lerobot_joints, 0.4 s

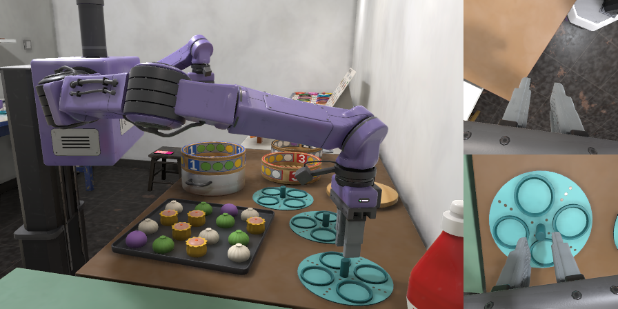R joints 101 46 63 62 -46 -92 36, 614 -394 956, 0 0 -100, -6 100 0, 30. L joints 125 110 81 136 34 154 -118, 293 409 1094, 0 0 -100, -99 -15 0, 29. Torso joints 785. Base. Camera 396 -1025 1303, 1 96 -27, 100 -1 0
{"right_j1.pos": 101.4, "right_j2.pos": 46.1, "right_j3.pos": 62.7, "right_j4.pos": 62.3, "right_j5.pos": -46.3, "right_j6.pos": -92.3, "right_j7.pos": 36.4, "right_grip.pos": 32, "left_j1.pos": 125.4, "left_j2.pos": 109.8, "left_j3.pos": 80.7, "left_j4.pos": 135.6, "left_j5.pos": 34.5, "left_j6.pos": 154.0, "left_j7.pos": -117.8, "left_grip.pos": 31, "t1.pos": 785.5, "forward.pos": 0.0, "left.pos": 0.0, "turn_left.pos": 0.0}

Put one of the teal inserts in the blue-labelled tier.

{"right_j1.pos": 99.8, "right_j2.pos": 45.9, "right_j3.pos": 62.3, "right_j4.pos": 62.0, "right_j5.pos": -47.2, "right_j6.pos": -90.0, "right_j7.pos": 35.6, "right_grip.pos": 32, "left_j1.pos": 124.8, "left_j2.pos": 109.9, "left_j3.pos": 81.0, "left_j4.pos": 135.7, "left_j5.pos": 34.3, "left_j6.pos": 153.7, "left_j7.pos": -117.7, "left_grip.pos": 31, "t1.pos": 785.5, "forward.pos": 0.0, "left.pos": 0.0, "turn_left.pos": 0.0}
